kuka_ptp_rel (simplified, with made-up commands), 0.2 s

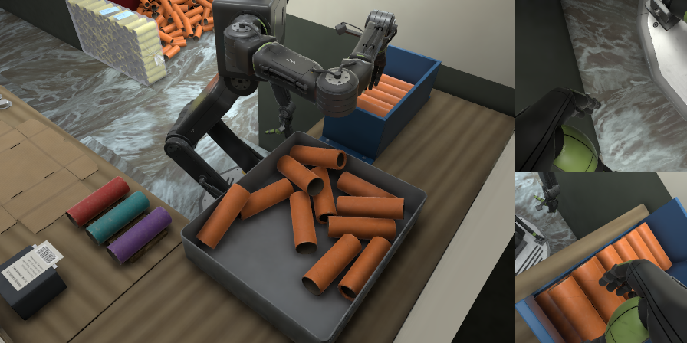R joints 90 37 -81 114 96 -83 -7, 376 -86 983, -4 -36 -93, 9 93 -37, 79, tips 15 0 124, 21 94 126, 4 94 125, -13 94 122, -27 93 108. L joints -7 15 -24 27 10 -24 14, 37 344 354, -68 15 -72, -73 -9 67, 96, tips 15 12 123, 21 -106 124, 4 -106 125, -13 -107 122, -28 -104 102. Torso joints 401. Base. Camera 308 -1179 1685, -16 68 -71, 97 22 -1

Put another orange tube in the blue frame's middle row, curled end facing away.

R: PTP_REL {A1 -0.39, A2 5.71, A3 4.34, A4 1.12, A5 9.12, A6 -4.52, A7 -18.94}
R: GRIP(79.2)
L: PTP_REL {A1 0.03, A2 -0.01, A3 -0.01, A4 -0.06, A5 0.06, A6 0.02, A7 -0.05}
